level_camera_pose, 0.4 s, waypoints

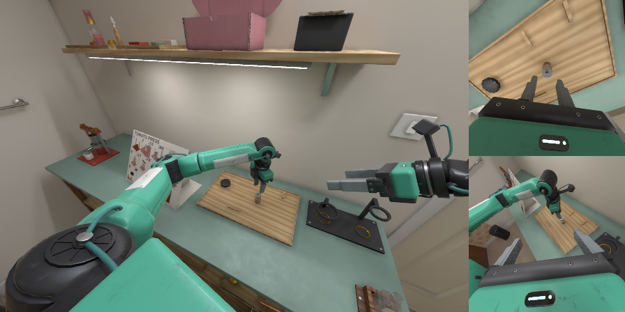R 268 272 279, -60 58 56, 78 25 57, 110. L 113 538 504, 0 100 0, 42 0 -91, 40. Base. Camera 657, 0 58 81, 100 0 0
R567568320440558556578525557110 L528634376500600500542500409040 B500500500

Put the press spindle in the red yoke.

L529648376500600500542500409040
